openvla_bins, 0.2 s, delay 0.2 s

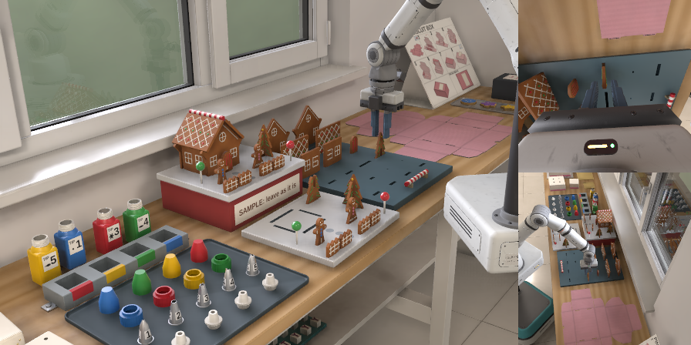R 341 -111 1767, 4 93 36, 76 20 -61, 24. Base. Camera 639, -4 -93 -36

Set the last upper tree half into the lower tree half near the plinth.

128 128 128 128 128 128 15 128 128 128
